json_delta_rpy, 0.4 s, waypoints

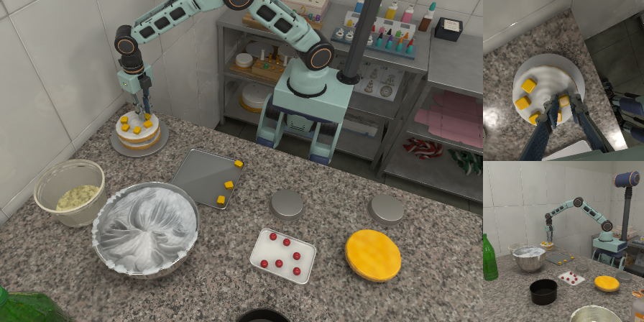R 362 -498 965, -1 0 -100, -98 20 1, 22. Base. Camera 1096 137 1784, -61 -22 -76, -37 93 3

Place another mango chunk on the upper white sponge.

{"arm": {"position": {"x": 0.0, "y": 0.2, "z": -0.1}, "grip": 0.23}, "base": {"forward": 0.0, "left": 0.1, "turn_left": 0.0}}
